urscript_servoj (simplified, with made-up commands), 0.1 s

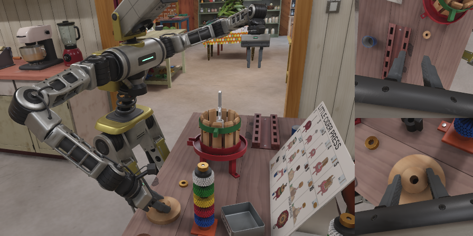R joints 87 83 -130 99 -33 26 -92, 381 -349 794, 38 56 -74, 83 -56 0, 46. L joints 108 50 -87 88 -70 94 -34, 482 225 1108, 6 -25 -97, -97 -25 0, 31. Torso joints 408. Base. Camera 802 -896 1394, -49 77 -41, 86 51 -6
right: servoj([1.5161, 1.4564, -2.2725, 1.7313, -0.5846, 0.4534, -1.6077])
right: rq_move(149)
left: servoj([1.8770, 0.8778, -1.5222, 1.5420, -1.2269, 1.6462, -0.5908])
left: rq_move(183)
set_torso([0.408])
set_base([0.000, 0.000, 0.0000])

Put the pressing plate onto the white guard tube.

right: servoj([1.5403, 1.4727, -2.2748, 1.7470, -0.6292, 0.4651, -1.5636])
right: rq_move(162)
left: servoj([1.8770, 0.8790, -1.5220, 1.5431, -1.2268, 1.6460, -0.5908])
set_base([0.000, 0.000, 0.0002])
